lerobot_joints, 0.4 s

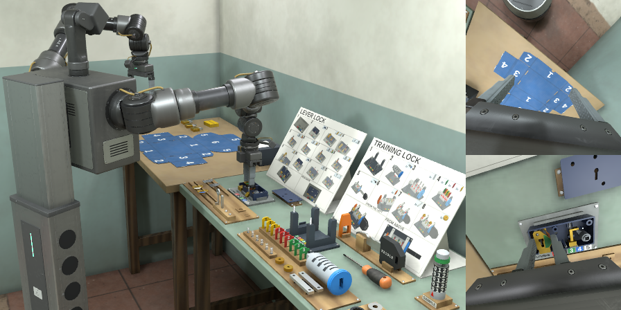R joints 101 35 -122 97 -64 6 -4, 538 -298 848, 0 0 -100, -43 -90 0, 30. L joints 130 28 -127 90 -75 35 145, 561 292 1089, 0 0 -100, 0 100 0, 110. Torso joints 699. Base. Camera -1047 -1542 1609, 73 61 -31, 64 -77 0
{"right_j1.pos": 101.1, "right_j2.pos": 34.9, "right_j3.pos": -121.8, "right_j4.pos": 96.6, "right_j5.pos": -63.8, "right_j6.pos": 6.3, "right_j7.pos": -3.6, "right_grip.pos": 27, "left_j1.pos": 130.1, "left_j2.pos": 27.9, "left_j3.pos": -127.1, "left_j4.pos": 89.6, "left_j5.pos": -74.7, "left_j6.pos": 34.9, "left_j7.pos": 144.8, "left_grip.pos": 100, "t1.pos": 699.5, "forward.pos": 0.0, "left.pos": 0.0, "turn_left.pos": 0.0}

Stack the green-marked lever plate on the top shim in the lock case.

{"right_j1.pos": 100.9, "right_j2.pos": 34.9, "right_j3.pos": -121.8, "right_j4.pos": 96.5, "right_j5.pos": -63.7, "right_j6.pos": 6.1, "right_j7.pos": -3.7, "right_grip.pos": 41, "left_j1.pos": 130.1, "left_j2.pos": 27.9, "left_j3.pos": -127.1, "left_j4.pos": 89.6, "left_j5.pos": -74.7, "left_j6.pos": 34.9, "left_j7.pos": 144.8, "left_grip.pos": 100, "t1.pos": 699.5, "forward.pos": 0.0, "left.pos": 0.0, "turn_left.pos": 0.0}
